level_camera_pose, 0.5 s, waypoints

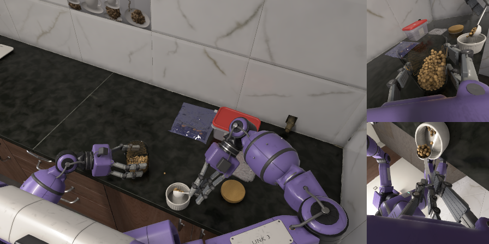R 83 804 449, -54 67 -51, 84 44 -32, 13. L -128 867 618, 91 29 29, 28 6 -96, 88. Camera 942, 4 73 68, 100 -5 0
R521701362446567449584544468013 L468717404591529529528506404088

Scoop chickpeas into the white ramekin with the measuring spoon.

R521700364429544446570539440000 L466721403592529526528500404070
